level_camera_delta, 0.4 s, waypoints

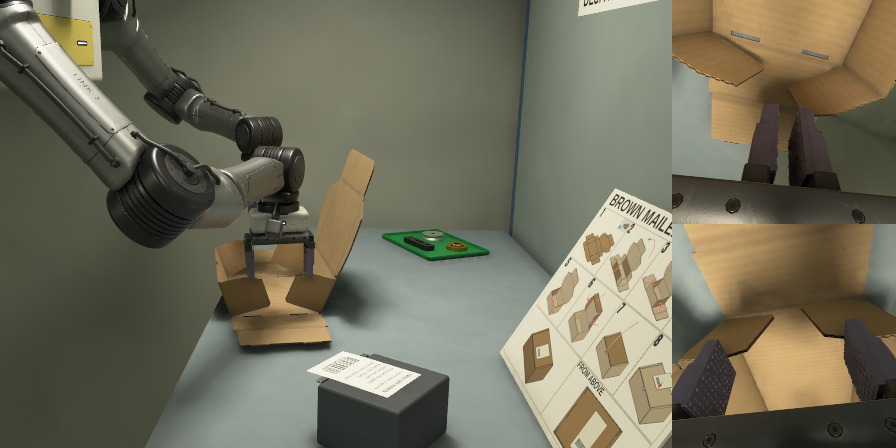R -89 343 1158, 2 100 1, -98 2 -19, 87. L -151 314 1413, 0 100 0, -97 0 -25, 12. Base. Camera 1253, 0 22 98, 100 -2 0

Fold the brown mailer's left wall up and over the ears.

R495518508500499502463 L499500500500500500500 B500500500
